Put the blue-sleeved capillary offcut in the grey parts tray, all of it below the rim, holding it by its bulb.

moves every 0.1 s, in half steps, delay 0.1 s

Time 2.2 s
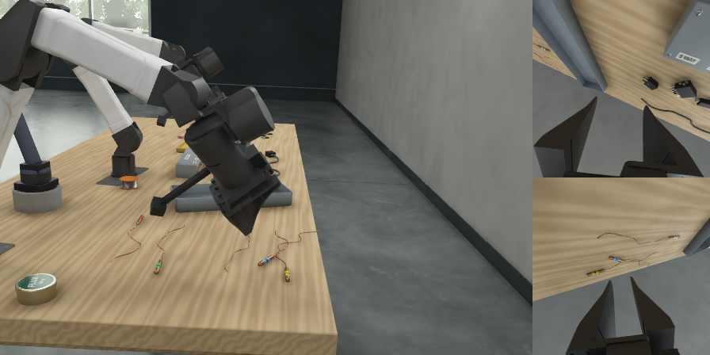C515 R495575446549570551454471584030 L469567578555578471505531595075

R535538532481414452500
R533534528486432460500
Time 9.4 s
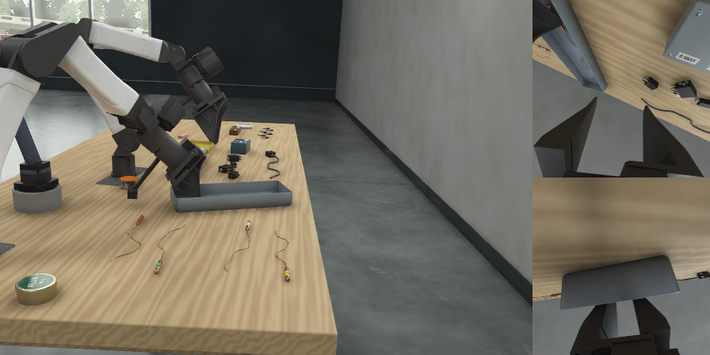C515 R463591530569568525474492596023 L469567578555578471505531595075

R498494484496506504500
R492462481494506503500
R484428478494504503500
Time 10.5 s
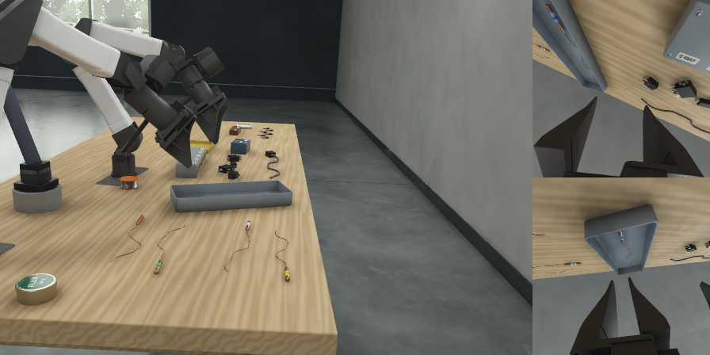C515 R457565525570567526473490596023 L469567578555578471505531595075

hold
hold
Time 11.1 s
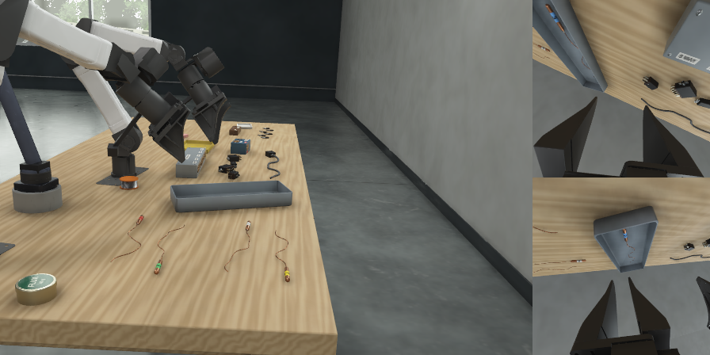C515 R455564522569568525474492596023 L469567578555578471505531595075

hold
hold
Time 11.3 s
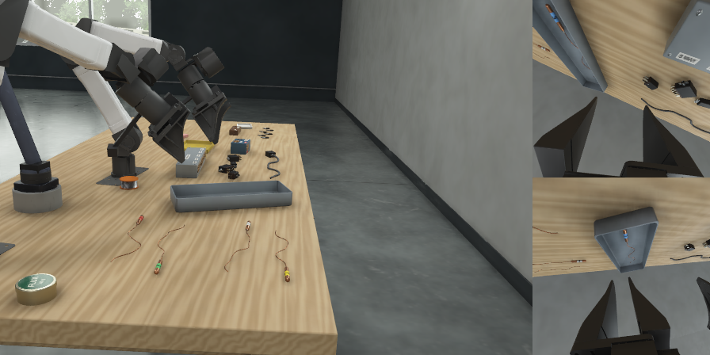C515 R455564522569569525474492596023 L469567578555578471505531595075

hold
hold
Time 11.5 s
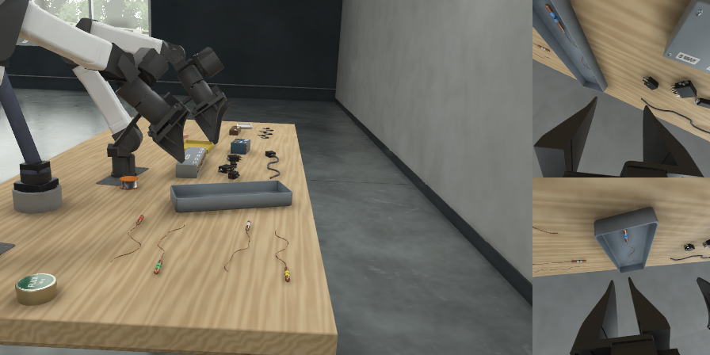C515 R455564522569569525474492596023 L469567578555578471505531595075

hold
hold
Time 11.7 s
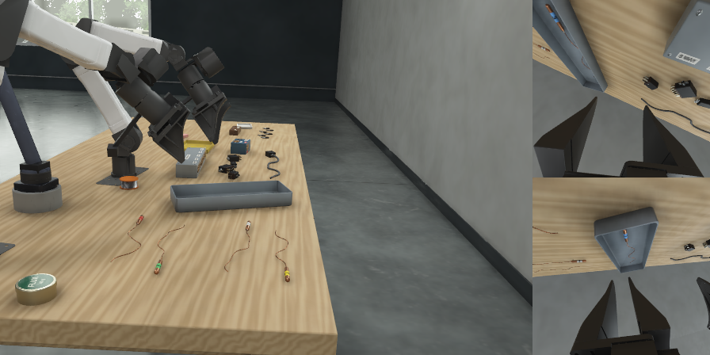C515 R455564522569569525474492596023 L469567578555578471505531595075

hold
hold
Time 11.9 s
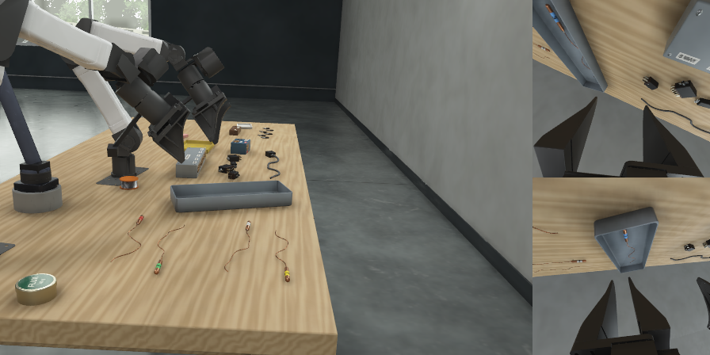C515 R455564522569569525474492596023 L469567578555578471505531595075

done
